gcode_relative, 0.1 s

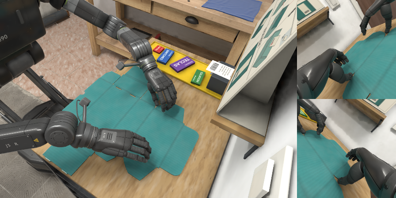R 702 -97 35, 38 20 -90, 80 42 43, 79, tips 15 0 125, 21 94 125, 4 94 125, -12 95 122, -28 96 107. L 687 111 27, 41 -22 -88, -78 41 -47, 39, tips 14 -20 124, 21 -74 125, 4 -74 125, -12 -75 122, -27 -77 109. Base. Camera 846 -317 611, -28 57 -77, 86 51 7

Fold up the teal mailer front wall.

T1 G91 G1 X0.2 Y-1.4 Z1.8 A0.0 B0.0 C0.0 S83.2
T2 G91 G1 X0.1 Y1.2 Z2.1 A0.0 B0.0 C0.0 S42.8
T2 M100 (thumb) 0.1 1.0 -0.3
